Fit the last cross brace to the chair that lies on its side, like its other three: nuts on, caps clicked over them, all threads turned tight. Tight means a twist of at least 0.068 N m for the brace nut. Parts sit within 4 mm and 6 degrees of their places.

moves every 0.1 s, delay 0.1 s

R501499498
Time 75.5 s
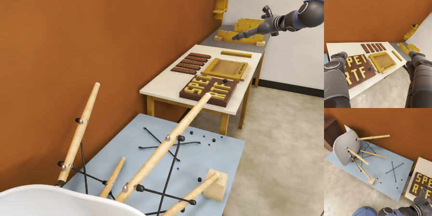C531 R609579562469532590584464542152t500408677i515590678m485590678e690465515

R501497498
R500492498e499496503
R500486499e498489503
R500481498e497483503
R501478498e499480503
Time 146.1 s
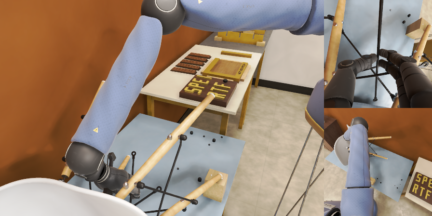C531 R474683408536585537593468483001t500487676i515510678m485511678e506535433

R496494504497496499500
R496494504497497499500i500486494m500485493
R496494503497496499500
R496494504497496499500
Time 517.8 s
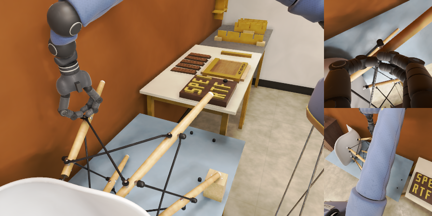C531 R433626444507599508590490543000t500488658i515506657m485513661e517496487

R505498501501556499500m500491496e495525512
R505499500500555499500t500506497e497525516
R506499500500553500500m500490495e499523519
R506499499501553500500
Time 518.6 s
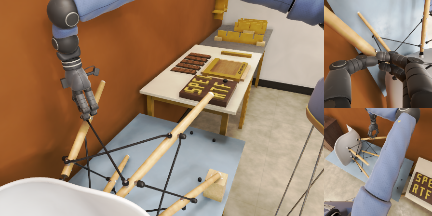C531 R436626444509599492537490408000t500488658i515505657m485513662e519512506

R503499496500548500500e505517519
R503499495500548500500e505518518
R502499495500548500500e504519516
R502499495500547500500e504516514
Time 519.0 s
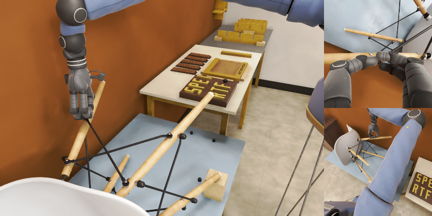C531 R436626443503599489477490403000t500488659i515505657m485513662e522518514

R501499495500547500500e503516511
R500499495500547500500e502515508
R500499495499547500500e501515506
R499499495499548500500e500515504
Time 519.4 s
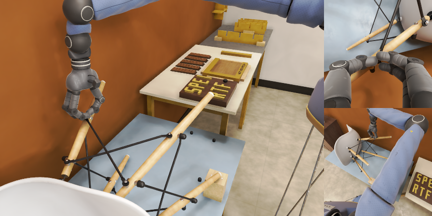C531 R436626442495599490422490439000t500488659i515505657m485513662e523523519

R499499496500547500500t500506497i500499500e497513498
R499499496500534500500t500503499m500496498e497506496
R500499497500516500500t500499500i500501500m500501500e498499496
R501499498500505500500t500498500i500502500m500502500
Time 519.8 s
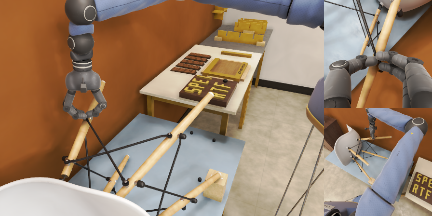C531 R435626441491599493402490483000t500488659i515504657m485513662e523525519

Rt500497500i500504500m500504500
Rt500497500i500507501
Ri500507502m500501499
Ri500506502
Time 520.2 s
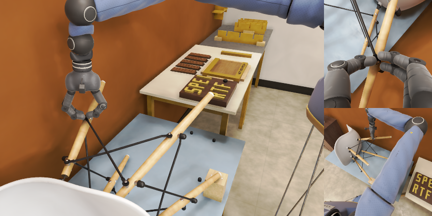C531 R435626441491599493402490484006t500484659i515511658m485516661e523525519

Ri500504502m500499499
R502498499500494500500e500493498
R502499500500477500500e501481496
R503498500499460500500
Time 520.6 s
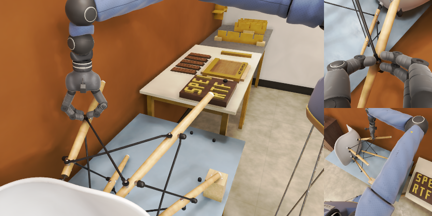C531 R435626441492599492405490471008t500484659i515514660m485515660e523521518

R503497501499452500500e500486495
R503498502500451500500
R502498502500452501500
R502499502500452500500
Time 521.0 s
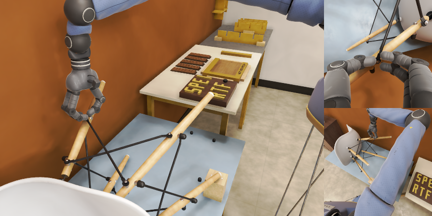C531 R436626442499599488446489416008t500484659i515514660m485515660e523515516

R502498502500453500500e494487482
R501498502500455500500
R500498502500457500500
R500498502500459500500
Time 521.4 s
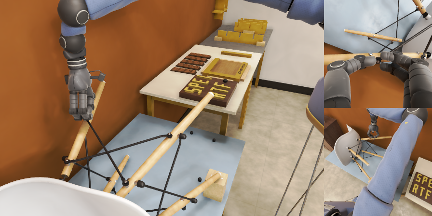C531 R436626443507599490509489401008t500484659i515514660m485515660e521509509

R500498501500457501500
R499498501500453501500
R500499501500456500500t500505500i500496501m500494500
R500499500501470500500
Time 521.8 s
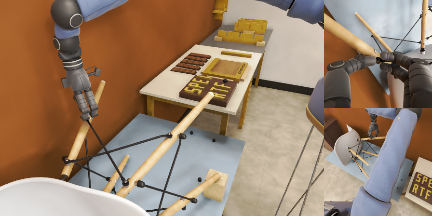C531 R436626445511599495566489426006t500485659i515514660m485514660e518504500

R500498499501485500500t500505500i500495500m500494500
R501498500t500500499i500498500m500498499
R502499499500508500500t500502498i500499499m500496497
R503499498500528501500t500504497i500497498m500494496
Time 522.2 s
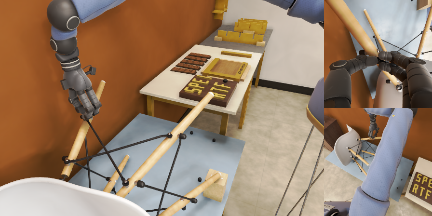C531 R436626445512599497573489432001t500487659i515510660m485512662e518503498

R504499497500543501500t500507496i500496497m500492495e503519522
R504498497500548500500e504520523
R504498496500547499500i500497498m500491495e504520521
R503498496500547499500t500507496e504521520
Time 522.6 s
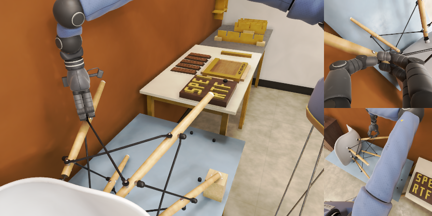C531 R436626444507599491517490402000t500488659i515506657m485513661e520509508

R502498495500548500500e504520519
R502498495500548500500i500499500e504519517
R501499495500548500500e503517513
R501499495500547500500e502517510
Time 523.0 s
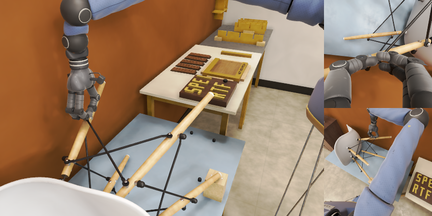C531 R436626442499599489451490414000t500488659i515505657m485513661e523516516

R500499495500547500500e500516506
R499499496500547500500e500515505
R499499496499545500500t500506497m500492496e499512502
R500499497500531500500t500502499m500497499e498506498
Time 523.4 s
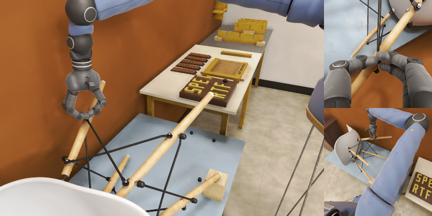C531 R435626441492599491407489464000t500488659i515504657m485513662e523521518

R501499498500513500500t500499500i500501500m500501500e498498496
R501499498500503500500t500498500i500502500m500502500
Rt500496500i500504500m500504500
Ri500507501
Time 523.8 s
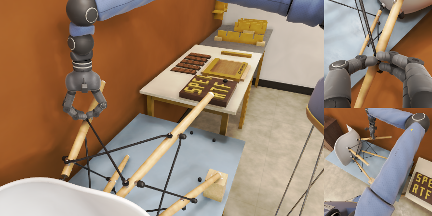C531 R435626441491599492404490475002t500486659i515506657m485514662e523519518

Ri500507502m500501499
hold
Ri500503502m500499499
R502498499500491500500i500502501
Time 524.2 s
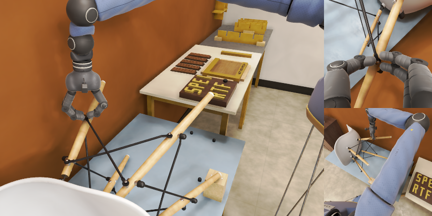C531 R435626441491599492404490474008t500484659i515513659m485515661e523519518

R502498500500473500500i500502501
R503498502500459500500e499494496
R503498502500454500500
R503498502500453500500e497490490
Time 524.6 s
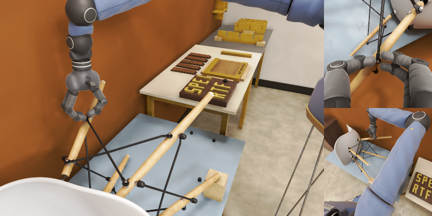C531 R436626442496599489428490431009t500484659i515515660m485515661e523517517

R502498501500453500500
R501497501500452500500e494487482
R501498502500452500500
R501498503500452500500e493486477
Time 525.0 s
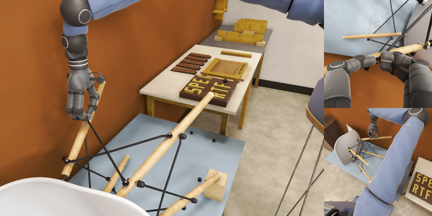C531 R436626443504599489488490401009t500484659i515515660m485515661e521511511

R500499502500452500500
R500499502500452500500e492485471
R499498501500451501500
R499498500500453501500t500505500i500496501m500495500
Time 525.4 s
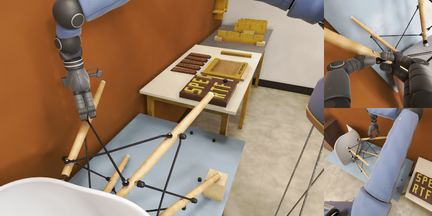C531 R436626444511599495562489422008t500484659i515515660m485515661e519503501

R500498500500465500500m500494500
R500498500500481500500t500505500i500495500m500494500
Rt500500499i500494499m500499499
R501499500501504500500t500502497i500498498m500497497
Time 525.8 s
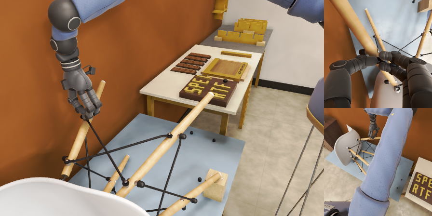C531 R435626445512599497580489440001t500487659i515509660m485512662e518500496

R502499499501523500500t500505496i500498498m500494496
R503498498500540500500t500506496i500497497m500492495
R504498497500548500500
R504498497500550500500t500506497i500498499m500491495
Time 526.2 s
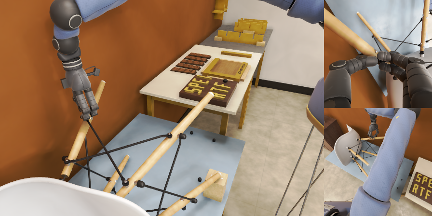C531 R436626444509599493543489410000t500488658i515506657m485513661e519506504

R504498496500549500500e504521522
R503498495500549500500t500506497e504519519
R502499495500549500500i500499500m500490495e504518517
R501499495500548500500
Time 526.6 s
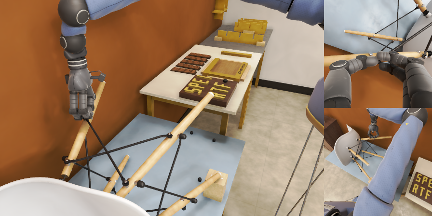C531 R436626443502599489474490404000t500488658i515505657m485513661e522513513

R501499495500548500500
R500499495500549500500e502517510
R499499496500548500500e500514505
R499499496499548500500e498513501
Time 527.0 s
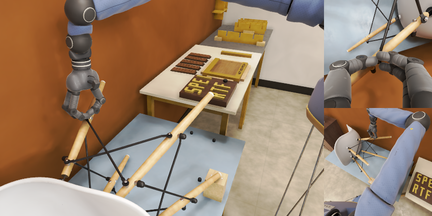C531 R436626442494599490418490444000t500488658i515505657m485513662e523519518

R500499497499537500500t500503499m500495498e498508499
R501499498500518500500t500499500m500501500
R501499498500506500500t500498500i500502500m500502500e498498496
Rt500497500i500504500m500503500
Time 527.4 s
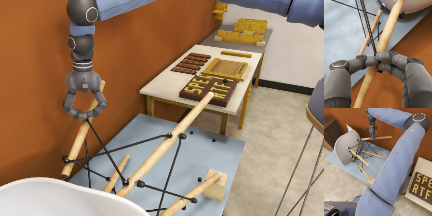C531 R435626441491599492404489475000t500487658i515505657m485513662e523520518

Rt500496500i500507501m500503500
Ri500507502m500501499
Ri500506502
Ri500504502m500499499
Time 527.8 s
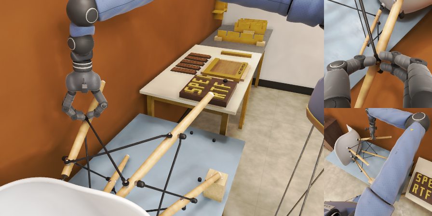C531 R435626441491599492404490475008t500484659i515512659m485515661e523519518

R501498499500495500500
R502498500500479500500
R503498501500462500500
R503498502500454500500e498491493
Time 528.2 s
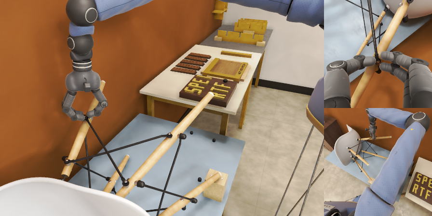C531 R435626441494599490414490449009t500484658i515514660m485515661e523518518

R503498502500452500500
R503498502500453500500
R502498501500453500500e494488482
R501499502500452500500
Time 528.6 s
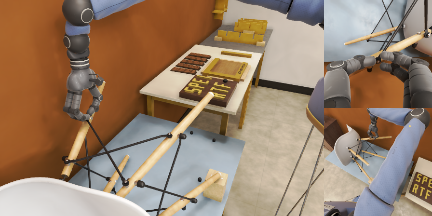C531 R436626443502599488467489406009t500484658i515514660m485515661e522512513

R500498503500452500500
R501498502500451500500e492486474
R500498502500451500500
R499498501500451501500e492483468
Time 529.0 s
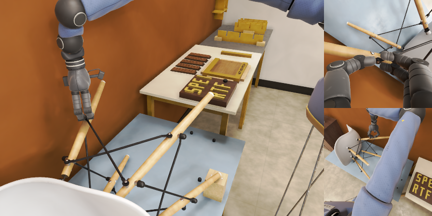C531 R436626444509599492536489407009t500484658i515514660m485515661e520505504

R499499501500452501500t500503500i500498500m500497499
R499497501500462500500t500505500i500495500m500494499
R500498500500478500500t500505500m500495500e494501485
R501498500501491500500t500504500i500495500m500500499
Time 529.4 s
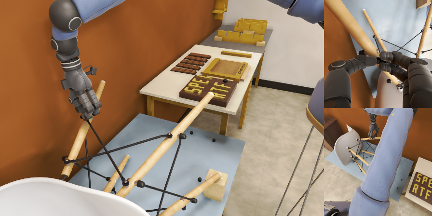C531 R435626445512599497578489438002t500487659i515511660m485512661e518500495

R502499500501500500500t500500499i500501500m500499499
R502499499500518500500t500502498i500499499m500496498
R504499497500537501500t500504497i500497498m500493497
R504499498500548500500t500506496i500496497m500492496
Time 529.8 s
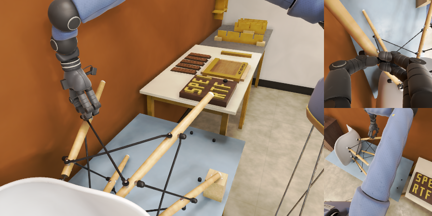C531 R436626444511599495561489421001t500488658i515509659m485513661e519503500

R504499497500549500500i500497498e503522523
R503499496500550500500i500498499m500491496e504520522
R503499495500549500500t500506497e503520519
R502499495500548500500e503521518
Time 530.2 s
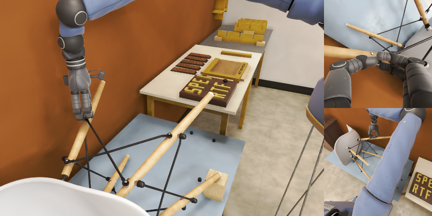C531 R436626443504599489494490401000t500488658i515506657m485513661e521510511

R502499495500548500500i500499500e503521516
R501499495500548500500e502518512
R500499496500548499500e502518510
R500499496500549499500e500514505
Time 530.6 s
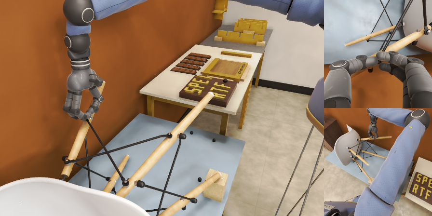C531 R436626442497599489432490427000t500488658i515505657m485513661e523517517

R499499496500549500500e500513504
R499499497500540500500t500504498m500494497e499510501
R500499498500522500500t500501500m500499500e499504499
R501499498500508500500t500498500i500502500m500501500
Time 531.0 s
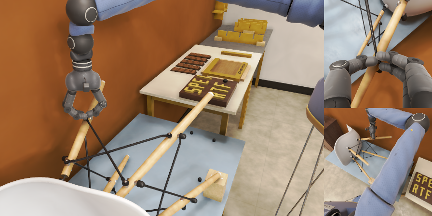C531 R435626441492599492404490474000t500488658i515505657m485513661e523520518

Rt500497500i500503500m500503500
Rt500496500i500504500m500504500
Ri500506501m500502499
Ri500506502m500500499
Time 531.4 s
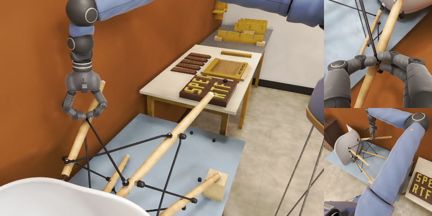C531 R435626441492599492404490475006t500485659i515509657m485516661e523519518

R502498500500491500500i500505502m500499499e500497499
R503498501500473500500i500503502
R503498501500459500500
R503499502500453500500i500501501e498490492
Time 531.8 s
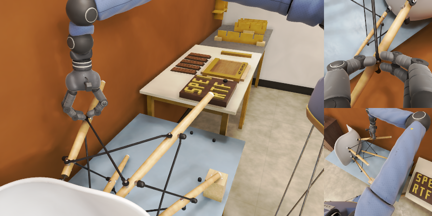C531 R436626442495599490418490444008t500484659i515514659m485516660e523517517

R502499502499452500500
R501498501499452501500
R502498501500453501500i500501500e494487482
R501498503500453500500
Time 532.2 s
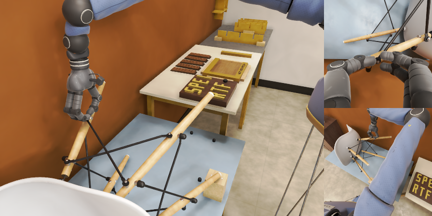C531 R436627443502599488473489404008t500484659i515514660m485516660e522511513

R500497502500452500500
R500499502500452500500
R499498502500452501500e492484470
R499498502501451501500
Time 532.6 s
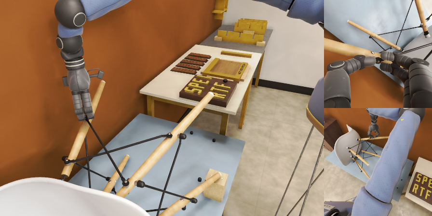C531 R436627444509599492541489409009t500484659i515515660m485515660e520504503

R499497501501453501500t500504500i500496500m500495500
R500498499500465500500t500505500i500495500e493497478
R500499500500480500500i500495500m500495500e494507490
Rt500504500i500495500m500500499
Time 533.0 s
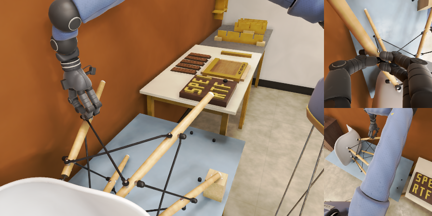C531 R435626445512599497580489441002t500488659i515511660m485513661e518500496

R502499500501504500500t500500499i500500499m500497498
R503499498501522500500t500502498i500499499m500494497
R504498497500539500500t500504496i500497497m500491495
R504499498500544500500t500506496
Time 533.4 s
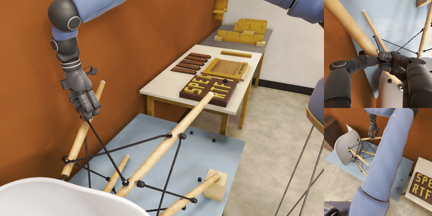C531 R436626444511599495560490421000t500488658i515508659m485513661e519504501

R503499498500542500500i500497498
R503498497500541500500i500498500m500491496e504511516
R503498496500543500500
R502498495500546500500
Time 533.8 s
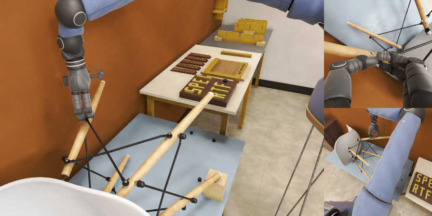C531 R436626444505599490503490401000t500488658i515505657m485513661e521509510

R502499495500547500500t500507497i500499500m500490495e504518517
R501499496500547500500e503515513
R501499496500547500500e502516511
R500499496500547500500e501518509
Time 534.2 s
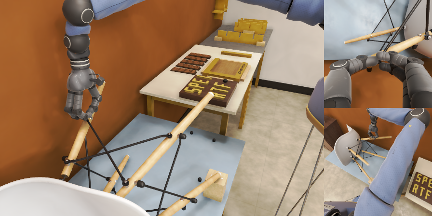C531 R436626442497599489439490421000t500489659i515505657m485513662e523515516

R500499496499547500500e500516506
R499499496499547500500e499512502
R500499497500538500500t500503498m500494497e498509499
R500499498500520500500t500499500m500499500e498502497
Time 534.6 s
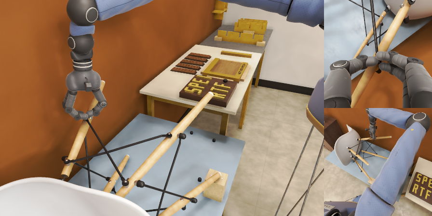C531 R435626441491599492404489473000t500489659i515505657m485513662e523519518

R501499498500507500500t500498500i500502500m500502500
R501499499t500497500i500503500m500503500
Rt500495500i500506500m500505500
Ri500506501m500503499
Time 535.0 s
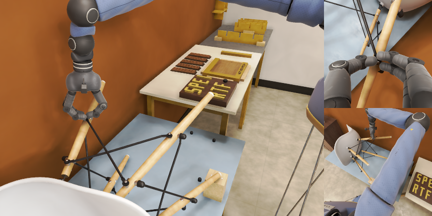C531 R435627441491599493403489479004t500486659i515508657m485516662e523519518

Rt500498500i500506502m500500499
R502498499500489500500i500504502m500498499
R502498500500471500500i500503502m500498499e499494496
R503498501500457500500i500502501
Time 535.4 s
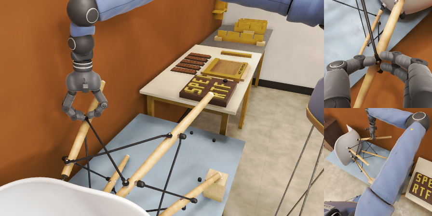C531 R435626441492599491408489461009t500483659i515513659m485516661e523517518

R503498502500452500500
R503499502500453500500e496489488
R502498502500452500500
R502498502500452500500
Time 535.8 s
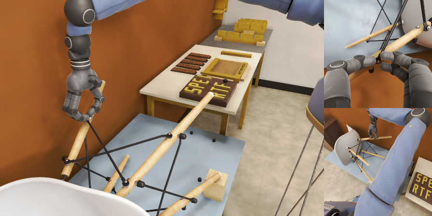C531 R436626442500599488455490411009t500483659i515514660m485515660e523512514

R501498502500452500500e493488479
R500499502500452500500
R500498502500452500500e492485472
R499498502500452500500
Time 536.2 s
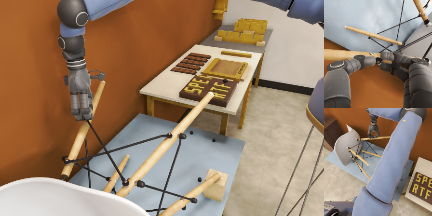C531 R436627444508599491522489403009t500484659i515514660m485515660e520505506

R499498502500451500500
R499498501500454501500t500505500i500495500m500494500
R500499500500467501500
R500498500500482500500t500505500i500495500m500494500e495505489
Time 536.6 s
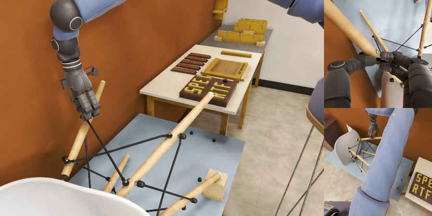C531 R435626445511599496575489434002t500487659i515511660m485513661e519499496

Rt500504500i500495500m500500499
R501499500501505500500t500501498i500499499m500497497
R503499498501524500500t500503497i500498498m500494496
R504499497501542500500t500505496i500497497m500491495
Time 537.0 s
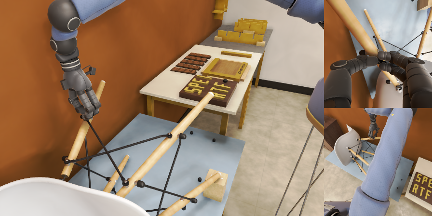C531 R435626445511599496569489428000t500488659i515508659m485513661e518502498

R504498497500547500500
R503498497500544500500t500506496m500491496
R503499497500541500500i500498500m500490496e504512517
R503499496500543500500t500506496m500490495
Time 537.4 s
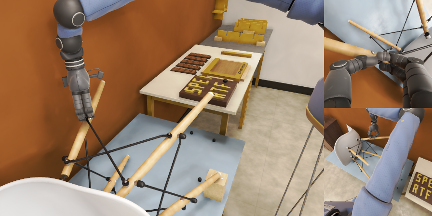C531 R436626444507599490511489401000t500489658i515505657m485513661e521509508

R502498495500546500500e504514516
R502499495500548500500e504517516
R501499496500548500500e503517514
R501499496500548500500e501517510
